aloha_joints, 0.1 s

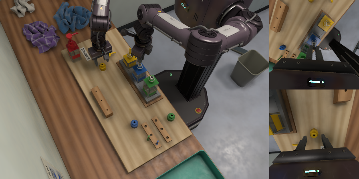R joints 101 26 -129 89 -56 10 63, 512 -158 93, 0 0 -100, 100 0 0, 52. L joints 113 14 -109 113 -69 15 129, 378 4 223, 0 -1 -100, -86 -50 0, 10. Torso joints 789. Base. Camera 770 558 1168, -26 -40 -88, -86 50 3
[1.976, 0.243, -1.909, 1.974, -1.196, 0.267, 2.244, 0.09, 1.763, 0.452, -2.244, 1.557, -0.979, 0.173, 1.100, 0.47, 0.789, 0.000, 0.000, 0.000]

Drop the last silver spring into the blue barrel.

[1.970, 0.243, -1.914, 1.969, -1.193, 0.262, 2.238, 0.06, 1.757, 0.451, -2.246, 1.553, -0.975, 0.170, 1.097, 0.47, 0.789, 0.000, 0.000, 0.000]
